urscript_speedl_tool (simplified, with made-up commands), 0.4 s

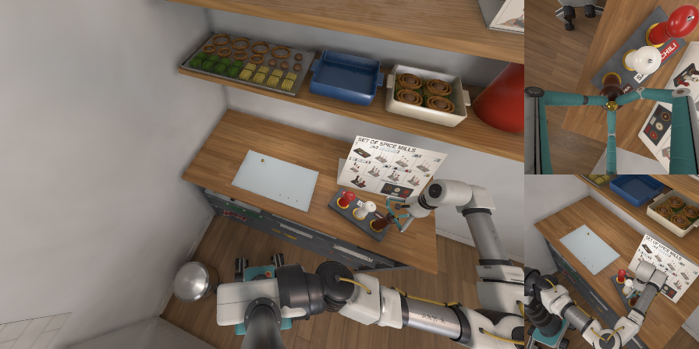R 577 841 241, 0 100 0, 45 0 89, 14, tips 0 -13 169, 12 7 168, -12 7 168. Base. Camera 1011, -1 87 49, 100 1 0

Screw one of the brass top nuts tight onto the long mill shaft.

speedl(in_tool([-0.001, 0.000, -0.001, 0.00, 0.00, 0.78]), a=5)
rq_move(255)
set_thumb([0.000, 0.006, -0.006])
set_index([-0.007, -0.006, -0.006])
set_middle([0.007, -0.003, -0.004])
set_base([0.000, 0.000, 0.000])
